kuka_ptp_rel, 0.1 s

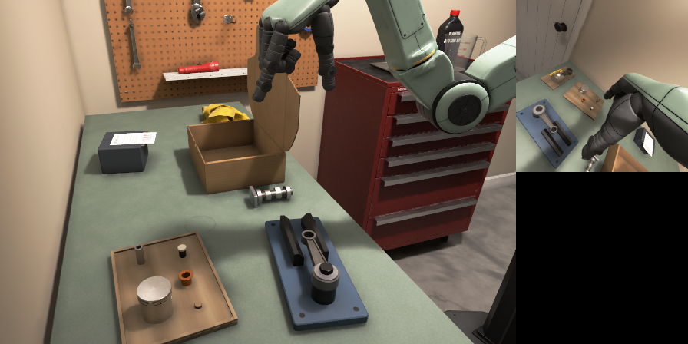R joints 27 49 102 17 -115 -14, 681 -219 326, 0 0 -100, 100 0 0, 81, tips 20 -13 147, 20 121 150, 8 53 96, -13 48 82. Torso joints 652. Base. Camera 1018 278 490, -42 -77 -47, -88 48 1

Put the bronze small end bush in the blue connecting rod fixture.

GRIP(80.5)
SET_index({index_x -0.8, index_y -4.4, index_z 1.7})
SET_middle({middle_x -0.6, middle_y 1.0, middle_z -1.1})
SET_ring({ring_x 0.0, ring_y 0.2, ring_z -1.2})
